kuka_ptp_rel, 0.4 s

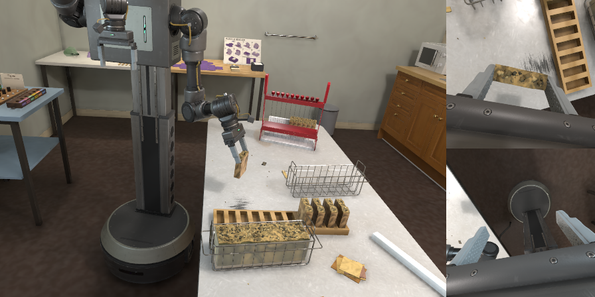R joints 129 -8 -98 121 -57 26 -137, 312 42 494, 0 0 -100, 0 -100 0, 110. L joints -4 -1 53 123 -56 -99 77, 293 528 182, 12 43 -90, 97 -25 0, 78. Torso joints 897. Base. Camera 1388 592 750, -89 -12 -44, -16 98 7

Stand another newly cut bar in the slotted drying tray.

R: PTP_REL {A1 0.03, A2 0.44, A3 0.13, A4 0.73, A5 0.07, A6 -0.26, A7 0.32}
L: PTP_REL {A1 5.10, A2 15.73, A3 -11.03, A4 -18.56, A5 3.70, A6 -0.63, A7 17.97}
L: GRIP(65.6)
